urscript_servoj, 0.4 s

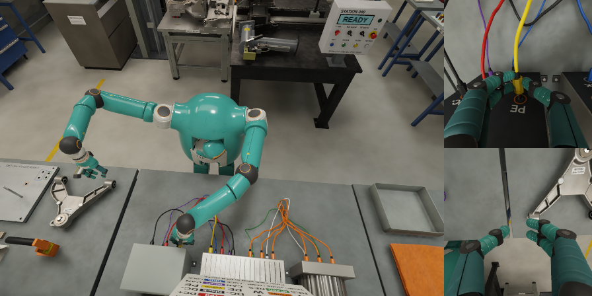R joints 89 114 -72 106 -70 92 -76, 340 -500 1076, 0 0 -100, -1 -100 0, 27, tips 0 -22 145, 12 22 146, -12 21 147. L joints 106 19 -87 50 -71 72 131, 574 -74 954, 4 -21 -98, 17 96 -20, 9, tips 0 14 145, 12 -12 146, -12 -12 147. Torso joints 473. Base. Camera 797 129 1972, -59 -5 -80, -8 100 0
servoj([1.5543, 1.9956, -1.2604, 1.8480, -1.2235, 1.6113, -1.3277]) # right
rq_move(201) # right
set_thumb([0.000, -0.022, 0.145]) # right
set_index([0.012, 0.022, 0.146]) # right
set_middle([-0.012, 0.021, 0.147]) # right
servoj([1.8523, 0.3340, -1.5183, 0.8757, -1.2392, 1.2523, 2.2826]) # left
rq_move(236) # left
set_thumb([0.000, 0.014, 0.145]) # left
set_index([0.012, -0.012, 0.146]) # left
set_middle([-0.012, -0.012, 0.147]) # left
set_torso([0.473])
set_base([0.000, 0.000, 0.0000])

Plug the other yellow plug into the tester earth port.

servoj([1.5531, 1.9890, -1.2616, 1.8405, -1.2250, 1.6117, -1.3293]) # right
rq_move(202) # right
set_middle([-0.012, 0.021, 0.146]) # right
servoj([1.8486, 0.2157, -1.4983, 0.5938, -1.2172, 1.3118, 2.1256]) # left
rq_move(255) # left
set_thumb([0.000, -0.014, 0.128]) # left
set_index([0.012, 0.010, 0.135]) # left
set_middle([-0.012, 0.013, 0.135]) # left
set_base([0.000, 0.000, 0.0001])
